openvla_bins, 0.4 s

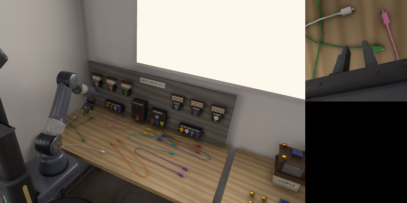R -514 90 1763, -45 68 58, 37 -45 81, 27. Base. Camera 1037, 4 -87 -49

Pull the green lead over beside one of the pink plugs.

78 145 81 127 97 94 62 128 128 128
